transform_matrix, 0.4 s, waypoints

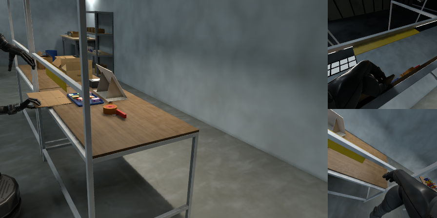R 438 -322 1203, 9 0 -100, 100 0 9, 96, tips 15 -12 123, 21 106 124, 4 106 125, -13 107 122, -28 104 102. L 429 285 786, 92 -25 -30, -29 9 -95, 4, tips 16 -39 124, 22 -57 125, 4 -58 125, -13 -57 121, -27 -55 109. Base. Camera 682 -1913 1491, 33 89 -32, 94 -33 5
right matrix: 0.000 0.996 0.090 0.438 1.000 -0.001 0.004 -0.322 0.004 0.090 -0.996 1.203; gripper: 0.096; thumb: 0.015 -0.012 0.123; index: 0.021 0.106 0.124; middle: 0.004 0.106 0.125; ring: -0.013 0.107 0.122; little: -0.028 0.104 0.102
left matrix: -0.266 -0.286 0.921 0.429 -0.964 0.087 -0.251 0.285 -0.008 -0.954 -0.299 0.786; gripper: 0.004; thumb: 0.016 -0.039 0.124; index: 0.022 -0.057 0.125; middle: 0.004 -0.058 0.125; ring: -0.013 -0.057 0.121; little: -0.027 -0.055 0.109
base: 0.000 0.000 0.000

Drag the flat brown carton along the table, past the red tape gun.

right matrix: 0.000 0.996 0.091 0.438 1.000 -0.001 0.004 -0.323 0.004 0.091 -0.996 1.203
left matrix: -0.257 -0.292 0.921 0.443 -0.966 0.083 -0.243 0.239 -0.005 -0.953 -0.303 0.786; gripper: 0.000; thumb: 0.018 -0.069 0.109; index: 0.020 -0.040 0.117; middle: 0.005 -0.050 0.121; ring: -0.012 -0.054 0.120; little: -0.027 -0.055 0.108
